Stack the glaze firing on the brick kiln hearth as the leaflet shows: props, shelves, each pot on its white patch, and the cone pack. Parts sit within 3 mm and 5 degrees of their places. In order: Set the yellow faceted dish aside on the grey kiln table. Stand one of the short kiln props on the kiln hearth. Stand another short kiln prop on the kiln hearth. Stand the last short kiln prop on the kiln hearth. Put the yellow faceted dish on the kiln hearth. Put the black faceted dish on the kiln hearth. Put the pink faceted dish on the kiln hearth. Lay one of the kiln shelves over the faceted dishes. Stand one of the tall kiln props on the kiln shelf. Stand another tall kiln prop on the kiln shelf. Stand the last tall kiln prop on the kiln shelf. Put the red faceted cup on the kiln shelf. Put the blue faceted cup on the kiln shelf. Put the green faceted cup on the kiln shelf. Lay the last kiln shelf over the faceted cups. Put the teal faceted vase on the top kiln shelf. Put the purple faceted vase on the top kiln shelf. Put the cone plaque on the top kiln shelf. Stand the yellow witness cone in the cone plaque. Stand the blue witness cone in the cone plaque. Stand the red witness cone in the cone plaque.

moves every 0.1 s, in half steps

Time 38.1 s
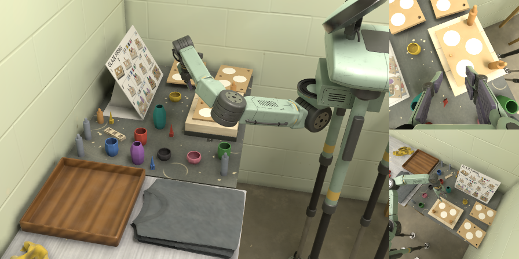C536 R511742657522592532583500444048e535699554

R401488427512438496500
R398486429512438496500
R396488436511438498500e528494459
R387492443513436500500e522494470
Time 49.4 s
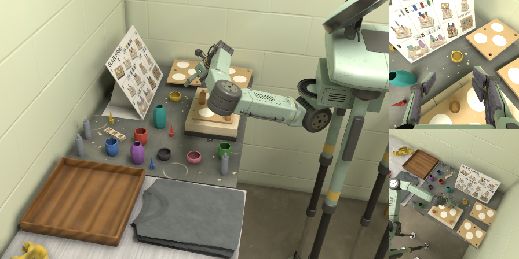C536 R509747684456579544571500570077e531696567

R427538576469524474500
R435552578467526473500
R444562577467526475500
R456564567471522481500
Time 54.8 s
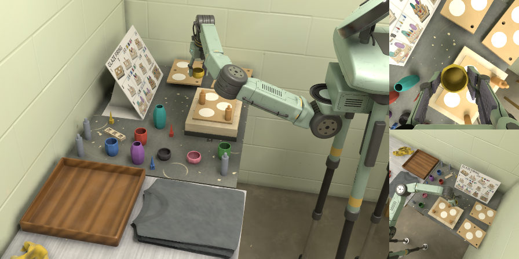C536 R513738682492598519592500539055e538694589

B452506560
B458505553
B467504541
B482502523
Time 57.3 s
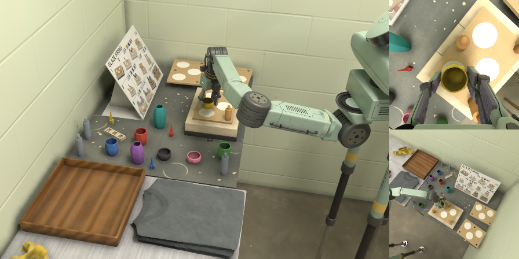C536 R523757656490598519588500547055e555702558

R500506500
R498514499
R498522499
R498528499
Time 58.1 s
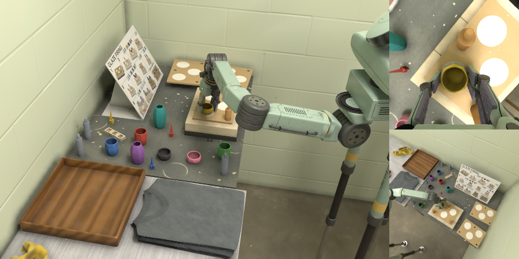C536 R523765656490598518588500548055e554705558

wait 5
R500502500
hold
hold
R497502501500500500522
hold
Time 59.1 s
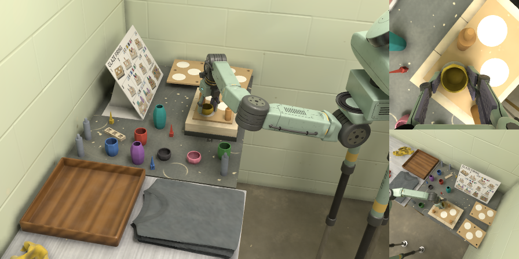C536 R523765656490598518588500548056e554705558

R500502500
hold
hold
hold
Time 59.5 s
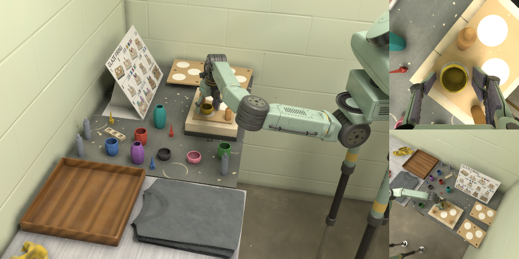C536 R523765656490598518588500548077e554705558

R500494500
R500482500
R500464500
R500444500
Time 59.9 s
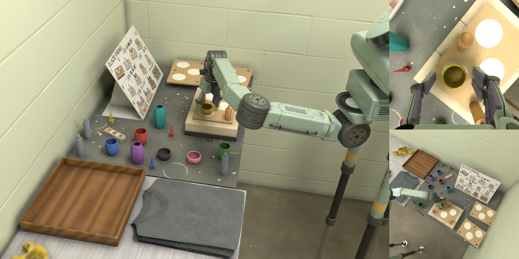C536 R523760656490598518588500548077e554703558

R491438490
R475450474
R451464452496500499500
R432480430492500497500
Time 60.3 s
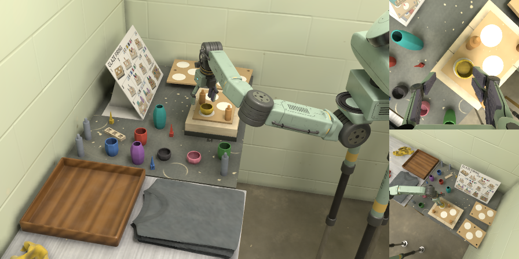C536 R516750649490598517588500548077e556699556

R421496420491500495500
R417512414489498494500
R416524409488498493500
R423530408488500493500
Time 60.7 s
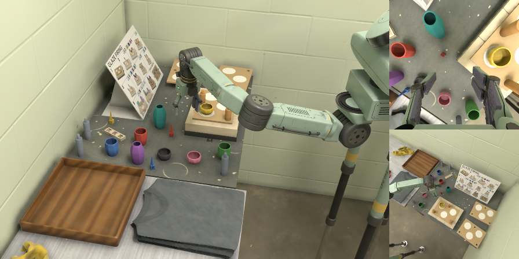C536 R498753630496599509588500548077e556701553

R428534401487500495500
R434536401487500495500
R441544406489500496500
R449550417492500497500
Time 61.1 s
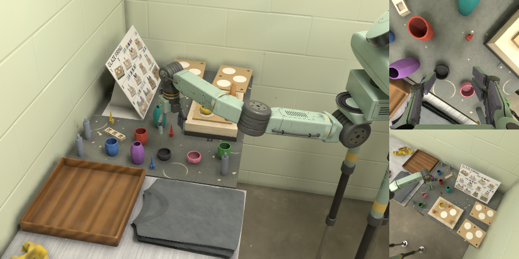C536 R485761609500600501588500548077e555706552

R458554434
R471554457
R485546477
R495532492
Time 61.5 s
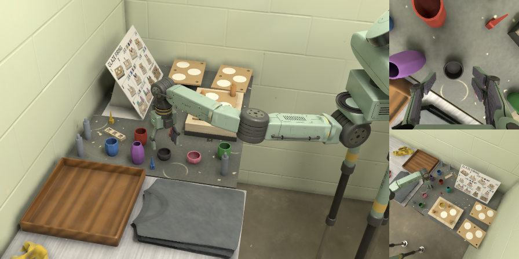C536 R480771601500600500588500548077e554712550

R499516497
R500508500
hold
hold
hold
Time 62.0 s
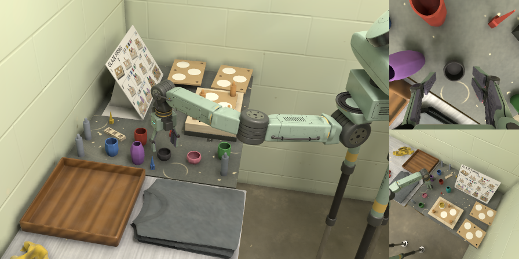C536 R480773601500600500588500548077e554713549

R499512502
R499526502
R499538502
R500542500
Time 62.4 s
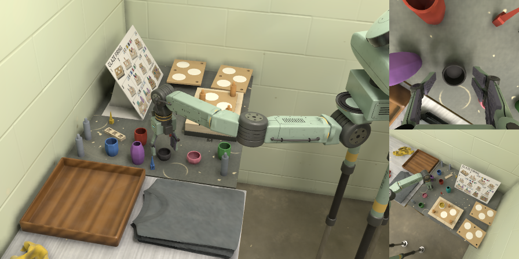C536 R479779601500600500588500548077e554715549

R500534500
R500520500
R500508500
hold
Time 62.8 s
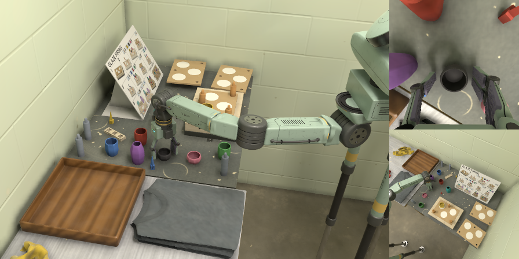C536 R480783601500600500588500548077e553718549

hold
hold
R500500500500500500472
hold
hold
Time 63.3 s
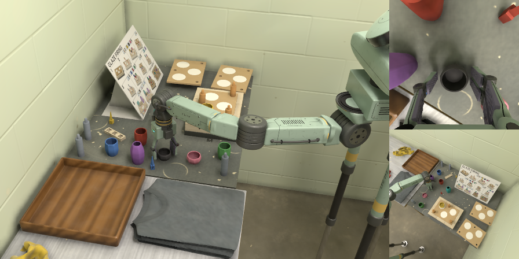C536 R479783601500600500588500548067e553718549

hold
hold
hold
hold
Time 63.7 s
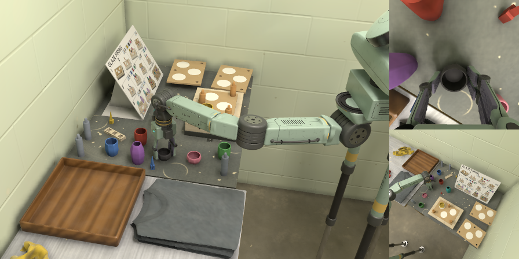C536 R479783601500600500588500548056e553718549

hold
R500494500500500500490
R500480500
R503462503
